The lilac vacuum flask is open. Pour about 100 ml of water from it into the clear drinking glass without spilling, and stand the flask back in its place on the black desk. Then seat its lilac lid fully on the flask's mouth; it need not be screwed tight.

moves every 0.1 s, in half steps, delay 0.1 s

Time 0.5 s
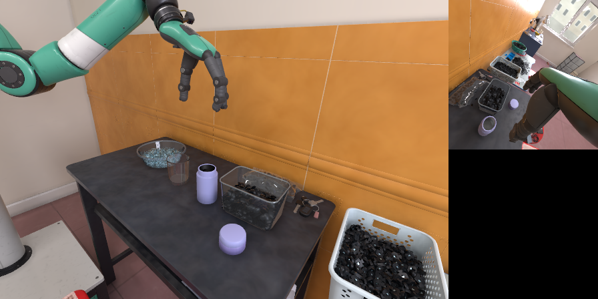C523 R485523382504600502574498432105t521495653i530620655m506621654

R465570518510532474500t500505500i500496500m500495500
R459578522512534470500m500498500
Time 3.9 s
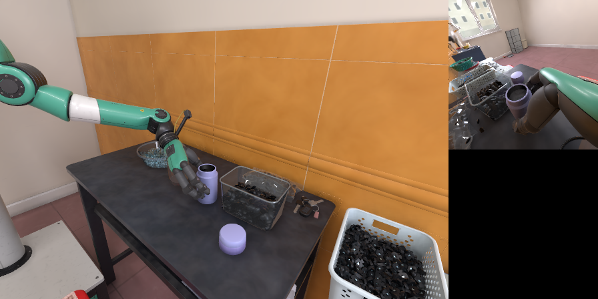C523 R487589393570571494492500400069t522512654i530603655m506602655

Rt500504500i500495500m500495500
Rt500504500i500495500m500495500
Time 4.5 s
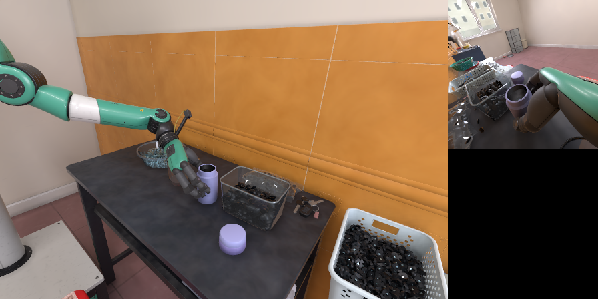C523 R487589393570571494492500400060t522516654i530596655m506596655

Rt502531494i500481496m500491497
Rt502532494i500479496m500488498
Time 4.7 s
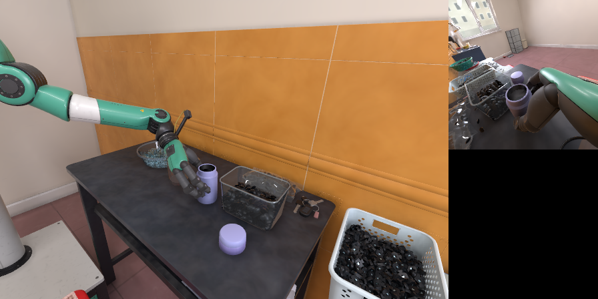C523 R487590393570571494492500400057t522518653i530596655m506596654

Rm500488498
hold
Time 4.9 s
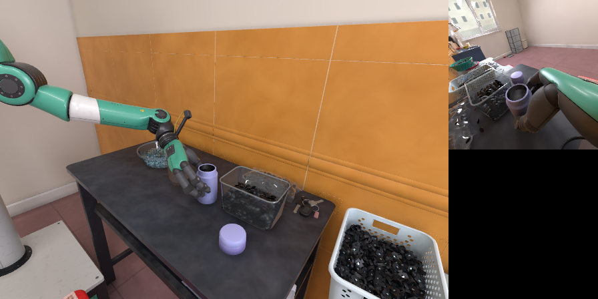C523 R487589393570571494492500400057t522518653i530595655m506595655

R500500500
hold
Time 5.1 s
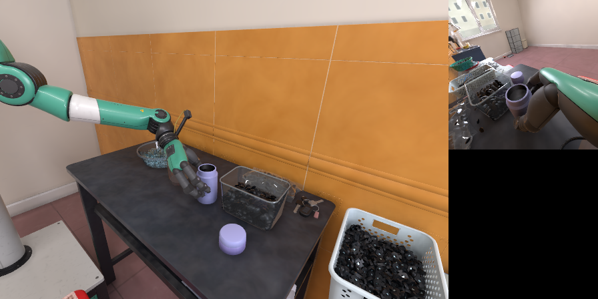C523 R487589393570571494492500400057t522518653i530595655m506595655

R500492500
R498484499
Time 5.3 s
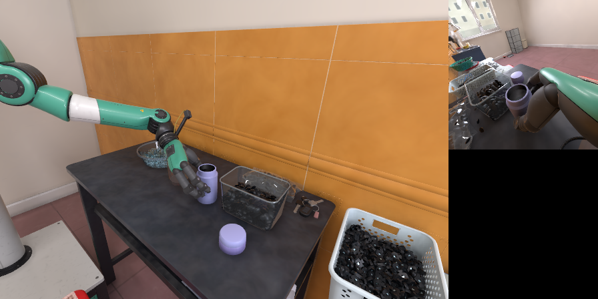C523 R487589393570571494492500400057t522518653i530595655m506595655

R495474496494492504500
R486468492488482508500
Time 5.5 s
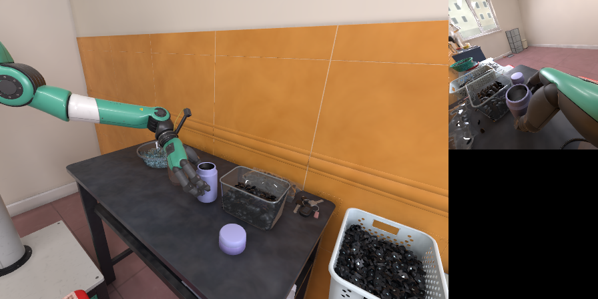C523 R486587393569572495495498400057t521518653i530595655m506595655

R467466487486476509500
R445470482483472510500
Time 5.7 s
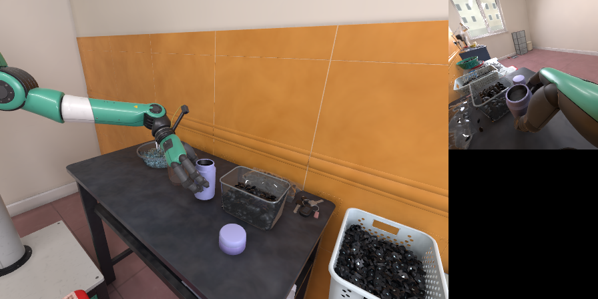C523 R484584392567574497501494400057t521518653i530595655m506595655

R426480481483472510500
R414492483486474509500
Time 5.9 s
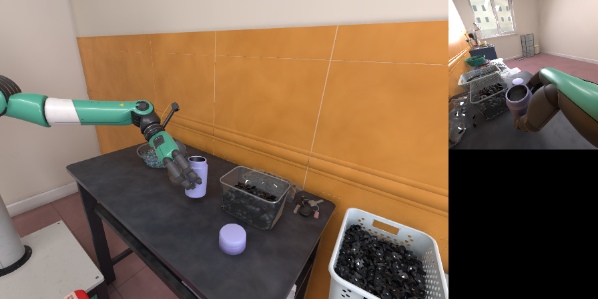C523 R474581390563578499516487402057t521518653i530595655m506595655

R408502487486474509500
R407506491484474509500
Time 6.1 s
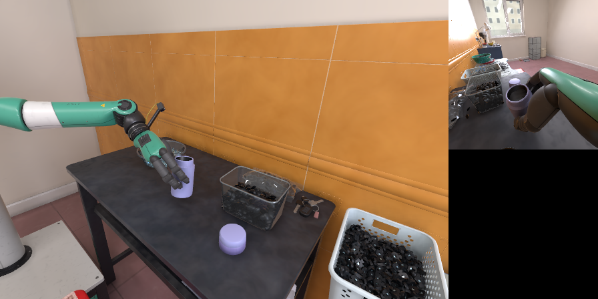C523 R464581388560580501526482405057t521518653i530595655m506595655

R421506503484474509500
R441502513486476509500
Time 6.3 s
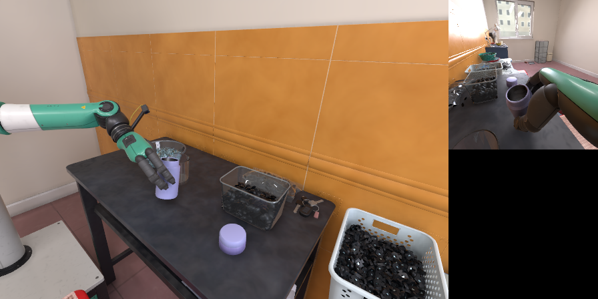C523 R454582388557582502536477410057t521518653i530595655m506595655

R469498518490482509500
R490496513493490506500
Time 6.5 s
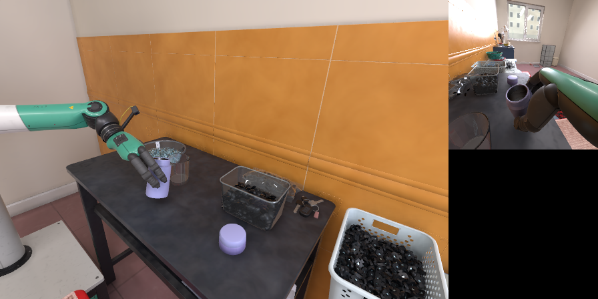C523 R450582390554584502542475413057t521518653i530595655m506595655

R499498508
R501498503500498500500
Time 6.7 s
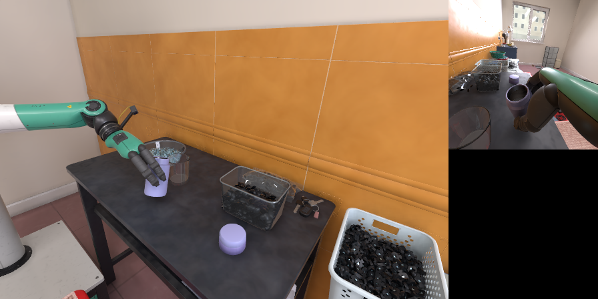C523 R450582391553585502545474415057t521518653i530595655m506595655

hold
hold
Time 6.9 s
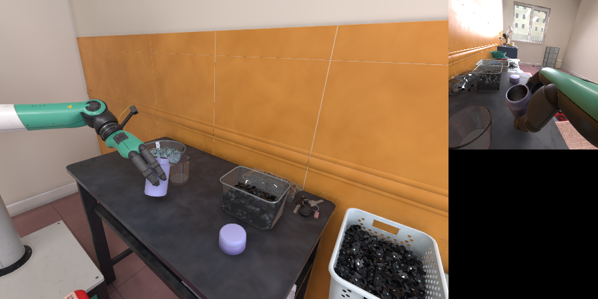C523 R450582391553585503546474415057t521518653i530595655m506595655

Rt503533493i499480496
hold
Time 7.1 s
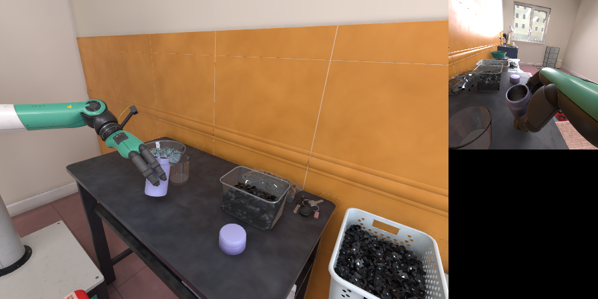C523 R450582391553585503546474415057t521518653i530595655m506595655

hold
hold
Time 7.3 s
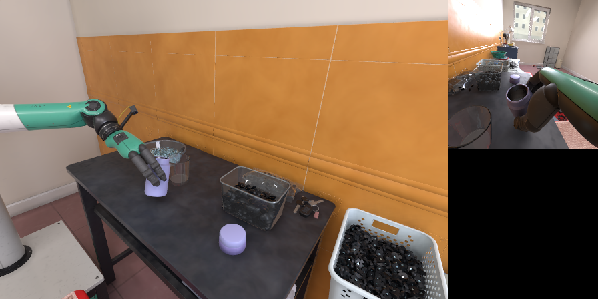C523 R450582391553585503546474415057t521518653i529595655m505595655

R504492510489494511500
R508484523477488519500
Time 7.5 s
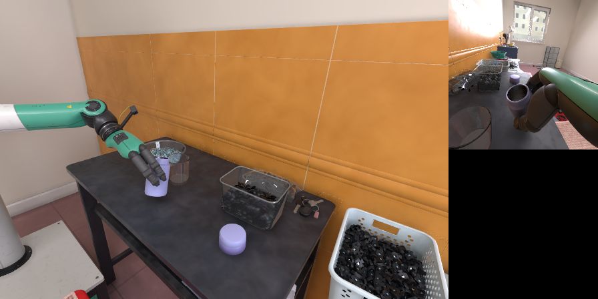C523 R450582392550587501548473417057t521518653i529595654m505595655

R513478531470486522500
R515478534466484525500
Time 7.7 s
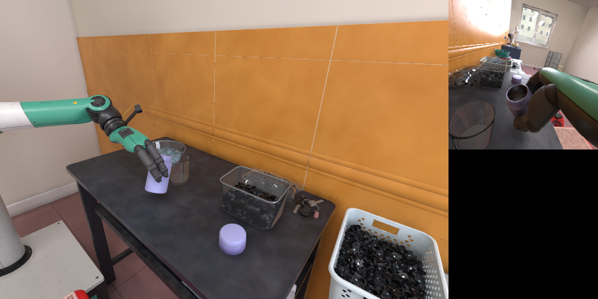C523 R451580395543590493555468423057t522518653i529595654m505595655

R516476534466484525500
R514474529466486525500
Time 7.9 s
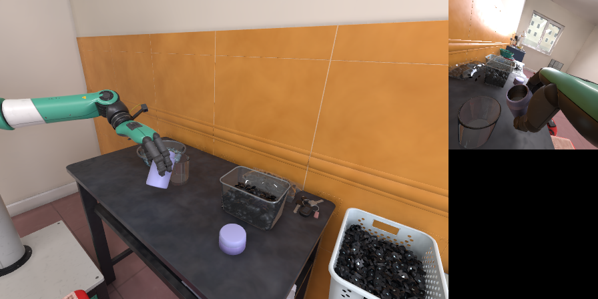C523 R453577398534592483563464431057t522518653i529595654m505595655

R513476527465488523500
R510482523464492520500
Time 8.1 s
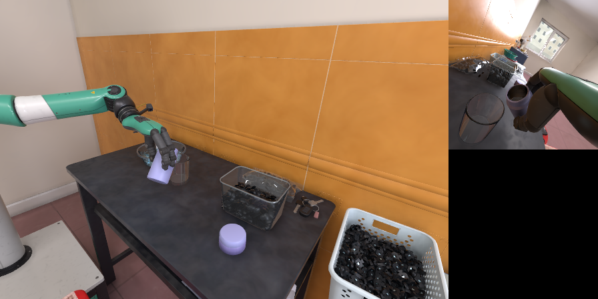C523 R454575401527592472570461440057t522518653i529595654m505595655

R508488518465494518500
R507492516464496516500
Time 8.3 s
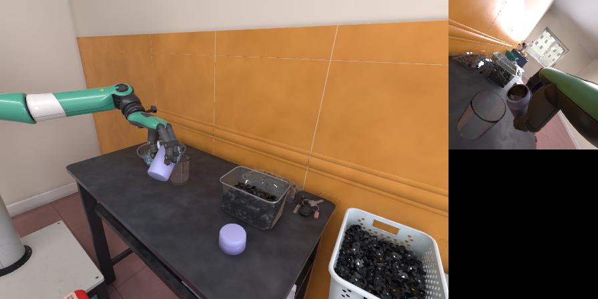C523 R454573402522589459574458447057t522518653i529595654m505595655

R506494513462498515500
R504494510463498511500
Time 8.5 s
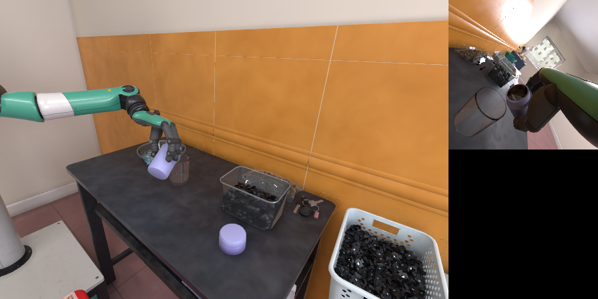C523 R455573403517583446577455454057t522518653i529595654m505595655

R502496505471500508500
R501498503479500505500
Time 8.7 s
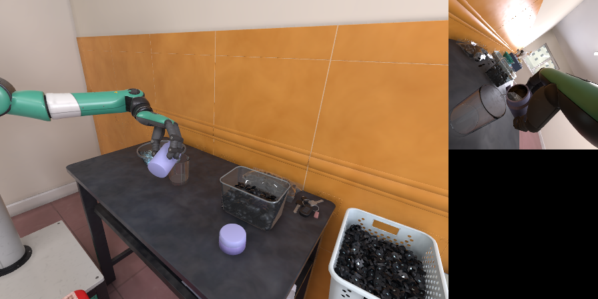C523 R455572403515576437578452460056t522518653i529595654m505595655

R500498504483500504500
R500498504486502503500
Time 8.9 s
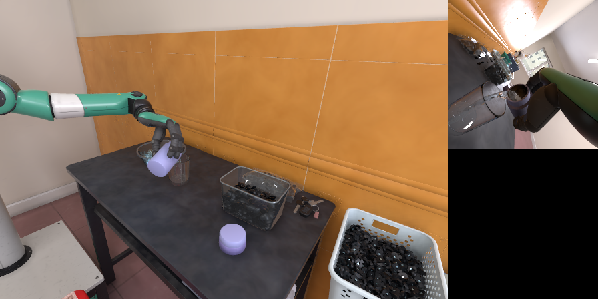C523 R455572404514572432579450464056t523518653i529595654m505595655

R500496504487502501500
R500496504487500501500
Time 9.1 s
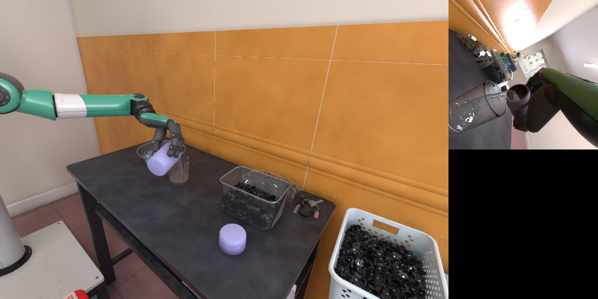C523 R455571404513568428579449466056t523518653i529595654m505594655

R500496504488500502500
R501496503488502502500
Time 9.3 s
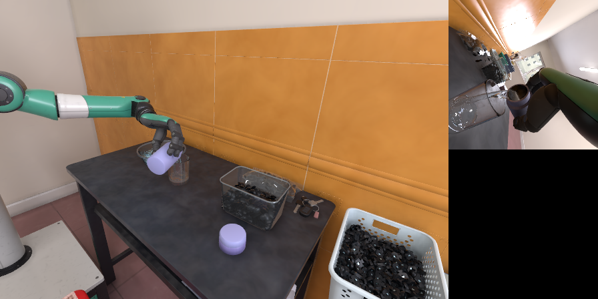C523 R455571404513565425579448468056t523518653i529595654m505594655

R499498502488502502500t500532493m501489497
R499500504490502503500
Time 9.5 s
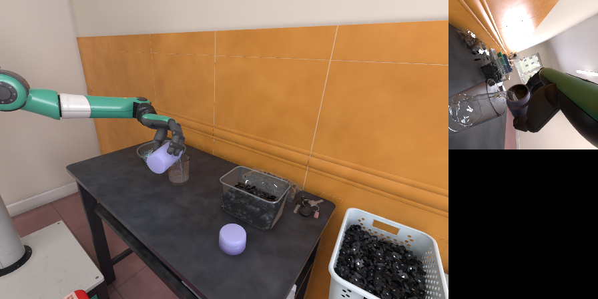C523 R455571404511561422579447470057t522518653i529595654m506595655

R500496504491502501500
hold
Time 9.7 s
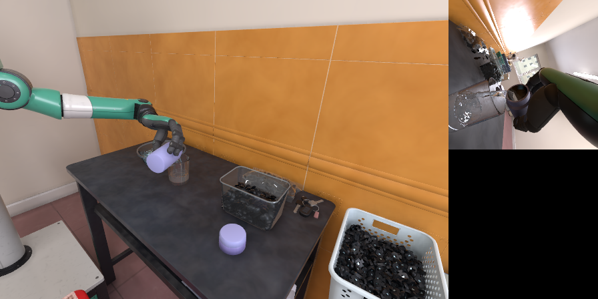C523 R455570405511558420579446471057t522518653i530595654m506595655

R500502496515498500500
R500504489536496497500
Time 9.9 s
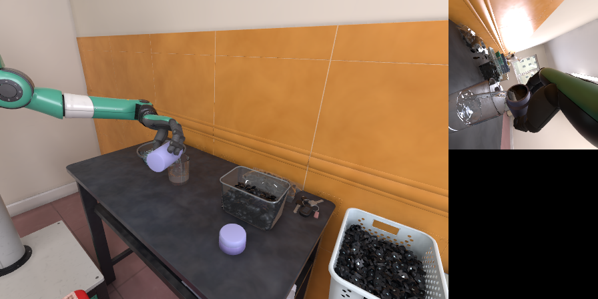C523 R455571404511562422579447469057t522518653i530595654m506595655

R498502488543496494500
R497500490543496489500
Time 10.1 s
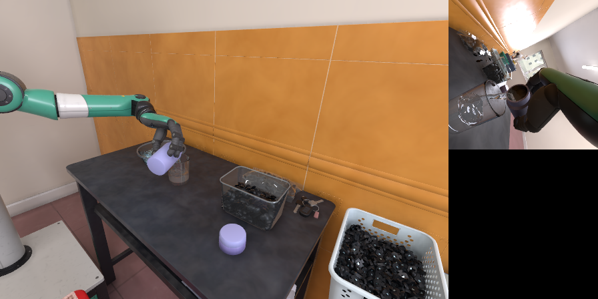C523 R455572404514574434579451462057t522518653i530595654m506595655

R497502492541500488500
R496502490542502487500
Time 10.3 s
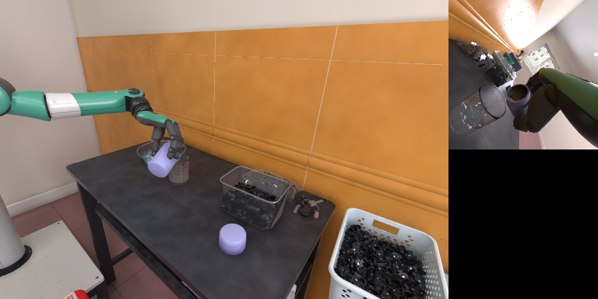C523 R455573403517583447577455454057t522518653i530595654m506595655

R493504486541502484500
R490508481540506481500
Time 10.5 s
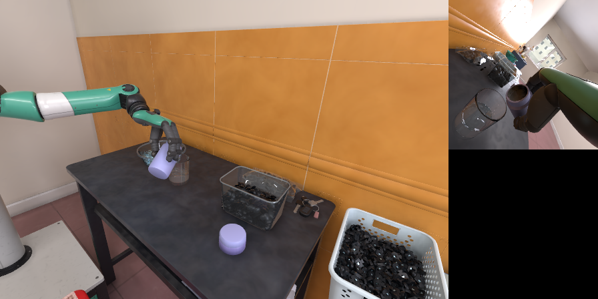C523 R455573403521588458574458448057t522518653i530595654m506595655

R490514477539508479500
R486520471537510476500
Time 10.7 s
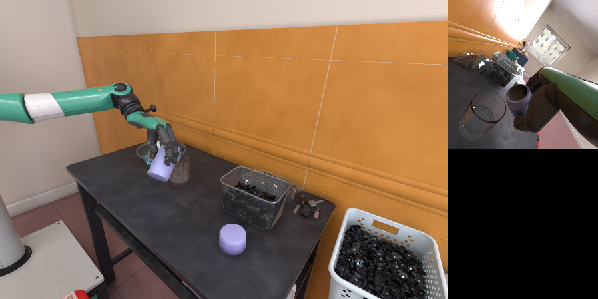C523 R454575401527592472570461440057t522518653i530595654m506595655

R483522467536514474500
R484522466534518473500
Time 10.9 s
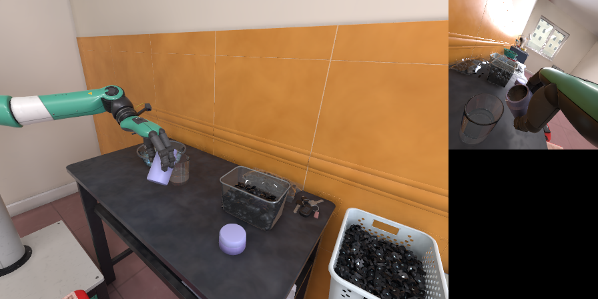C523 R452577398534593484564465431057t521518653i530595654m506595655

R484522464534520473500
R489522463534524473500
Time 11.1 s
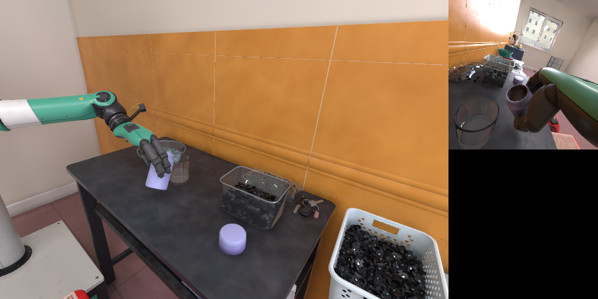C523 R451580394545589496552470420057t521518653i530595654m506595655

R512514464529528477500
R540504469519530484500
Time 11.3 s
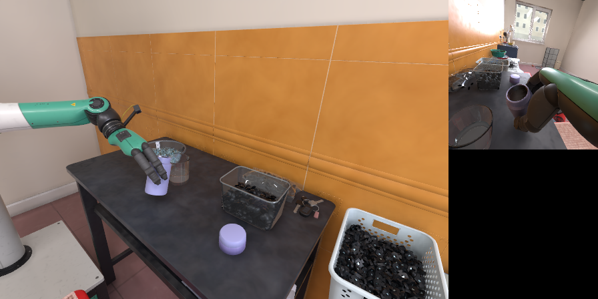C523 R452582390553585502541476412057t521518653i530595654m506595655

R573494484516530487500
R594490501517530490500
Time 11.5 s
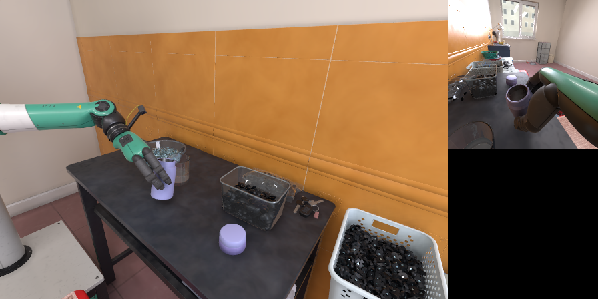C523 R460582388558582501529480406057t521518653i530595654m506595655

R601494512517528490500
R597500517515528489500
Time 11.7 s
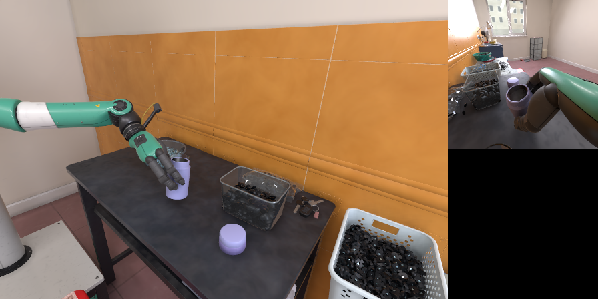C523 R472581389561579500518486403057t521518653i530595654m506595655

R581512519515528489500
R561522520517528490500
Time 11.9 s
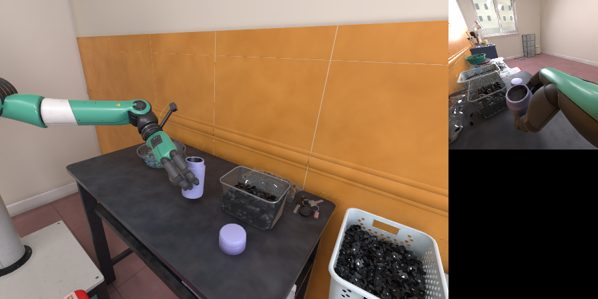C523 R481583391565576498507491401057t521518653i530595654m506595655

R535528514514524491500
R518528509512518492500
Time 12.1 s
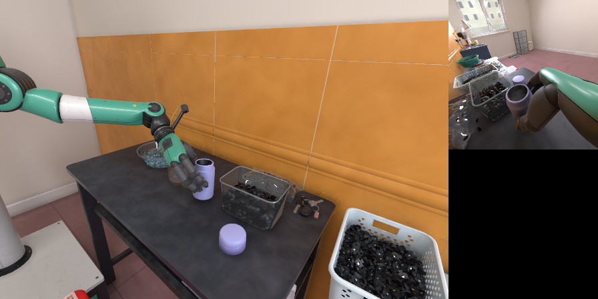C523 R486586393567574496496497400057t521518653i530595654m506595655

R505522504506510496500
R501514503503504499500t503532494
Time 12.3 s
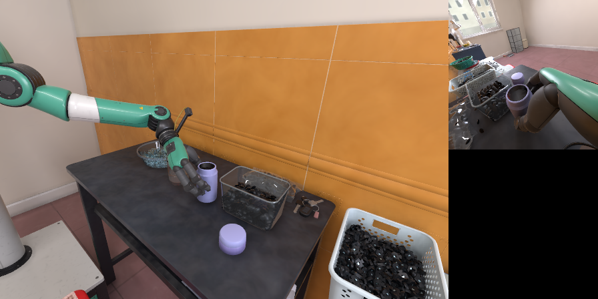C523 R487589393569572494492500400057t521518653i530595654m506595655

hold
R500500500
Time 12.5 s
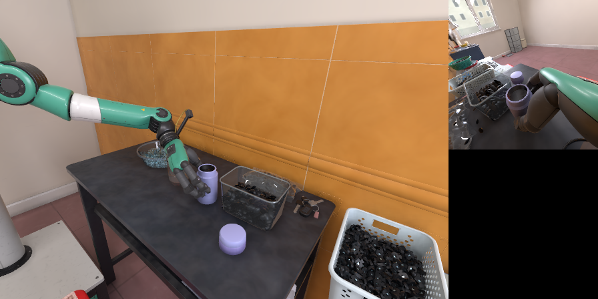C523 R487589393569572494491501400057t521518653i530595654m506595655

hold
hold
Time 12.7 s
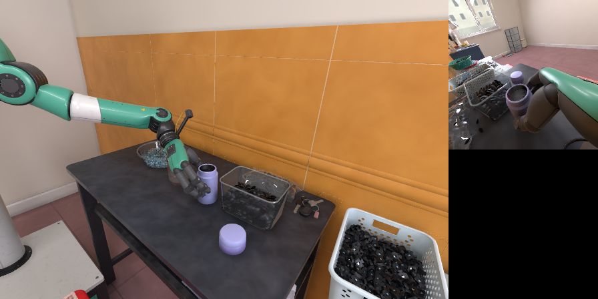C523 R487589393569572495491501400057t521518653i530595654m506595655

hold
hold
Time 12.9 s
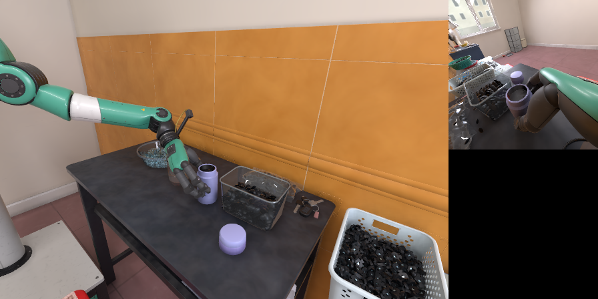C523 R487589393569572495492501400057t521518653i530595654m506595655

hold
R500500500500498500500t502525496i500485498m500491498
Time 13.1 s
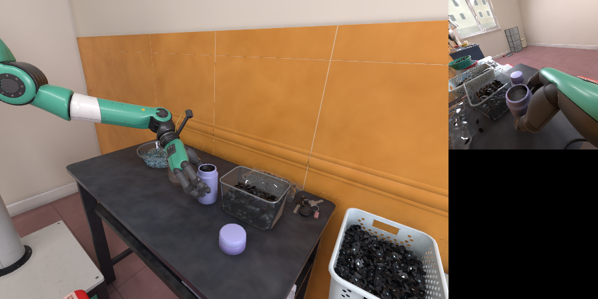C523 R487589393569572495492501400057t521518653i530595654m506595655

Rt501508499i500495499m500497499
Rt500499500i500501500m500501500
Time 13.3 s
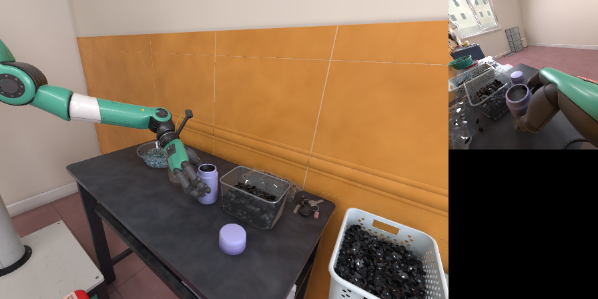C523 R487589393569572495492501400057t521517653i530595655m506595655

Rt500499500i500501500m500501500
Rt500499500i500502500m500502500
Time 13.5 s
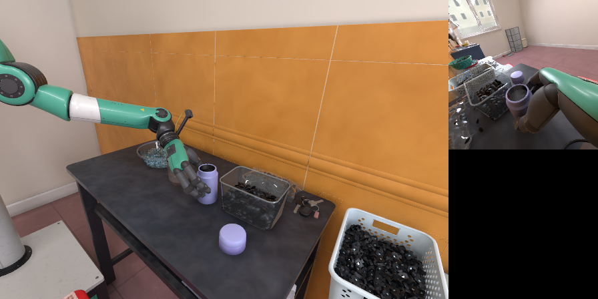C523 R487589393569572495492501400061t521515653i530597655m506596655

Rt500498500i500502500m500502500
Rt500496500i500505500m500506500
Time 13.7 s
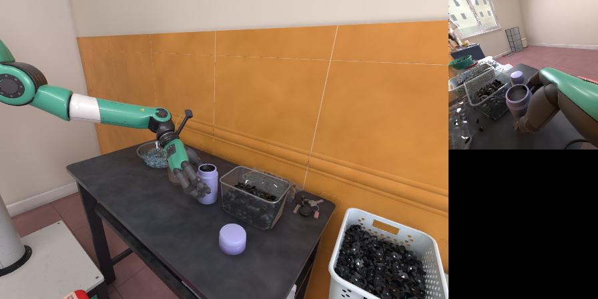C523 R487589393569572495492501400062t521515653i530598655m506597655

R500500500500502500500t500491500i500510500m500511500
R498496499t500488500i500514500m500515500
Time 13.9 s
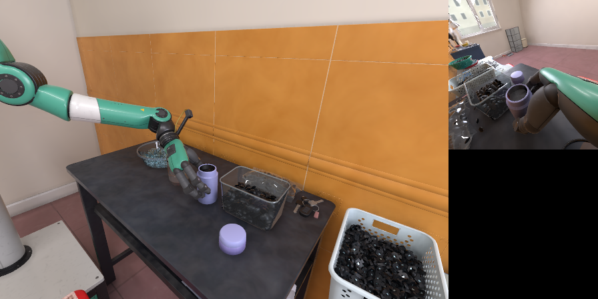C523 R487590393569572495492501400071t521511653i530603655m506603655

R494490500t500491500m500511500
R485478500499498502500t500496500m500505500
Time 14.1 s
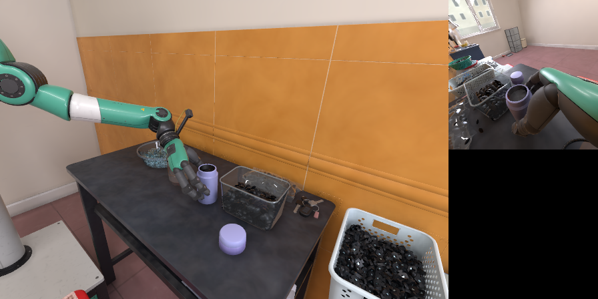C523 R487589393569572495491501400085t521505653i530610655m506611655

R480464501499494504500
R478442496496484509500
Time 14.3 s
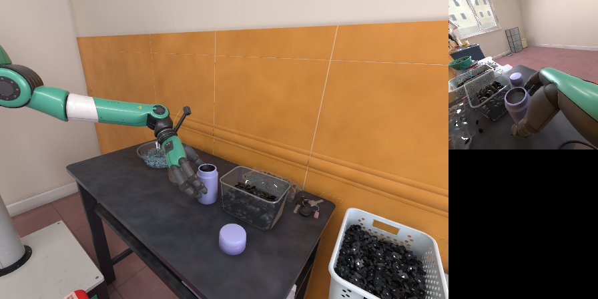C523 R484586393568573495493500400090t521502653i530613655m506613655

R477422487494472515500
R487410473491466518500
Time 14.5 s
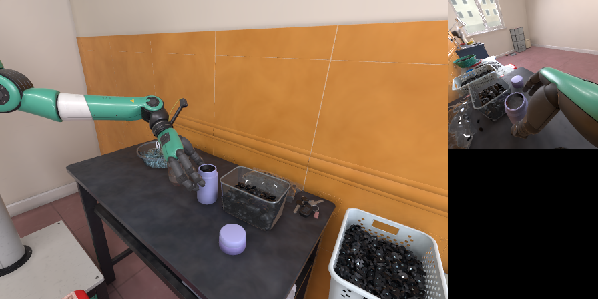C523 R482579393565576499501498400090t521502653i530613655m506613655

R499408459490462520500
R518422438489460522500
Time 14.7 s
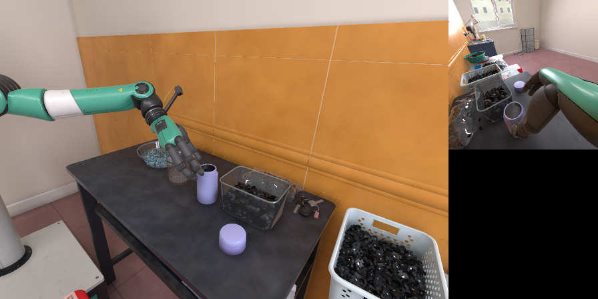C523 R481566388557582507519495402090t521502653i530613655m506613655

R535440423489460522500
R547462413490460520500
